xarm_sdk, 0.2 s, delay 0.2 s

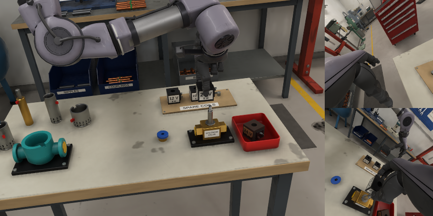R 459 -323 163, 1 0 -100, 26 97 0, 37, tips 15 22 124, 23 73 125, 5 74 125, -12 42 56, -28 39 51. L 623 1 134, 0 0 -100, -100 0 0, 96, tips 15 12 123, 26 -105 124, 5 -106 125, -16 -106 122, -40 -102 103. Camera 156 -1024 589, 21 82 -54, 95 -30 -8
right.set_servo_cartesian([459.4, -322.9, 162.8, 179.9, 0.3, 164.8])
right.set_gripper_position(325)
right.move_thumb(14.5, 21.8, 124.0)
right.move_index(22.9, 73.4, 124.9)
right.move_middle(5.0, 73.6, 124.7)
right.move_ring(-11.7, 41.9, 56.3)
right.move_little(-27.6, 39.3, 51.2)
left.set_servo_cartesian([623.0, 1.1, 134.1, -179.9, 0.0, -89.9])
left.set_gripper_position(850)
left.move_thumb(15.0, 12.0, 123.1)
left.move_index(25.9, -105.4, 124.4)
left.move_middle(5.0, -106.2, 125.3)
left.move_ring(-16.1, -106.3, 121.7)
left.move_little(-39.7, -102.0, 103.2)

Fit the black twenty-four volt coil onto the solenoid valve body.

right.set_servo_cartesian([467.7, -337.9, 153.6, 179.8, 0.3, 172.7])
right.set_gripper_position(196)
right.move_thumb(17.0, 41.4, 119.4)
right.move_index(21.9, 63.2, 123.0)
right.move_middle(5.0, 63.2, 121.8)
right.move_ring(-11.4, 41.1, 56.7)
right.move_little(-27.2, 39.0, 52.0)
left.set_servo_cartesian([622.7, 1.4, 133.9, -180.0, 0.0, -89.9])
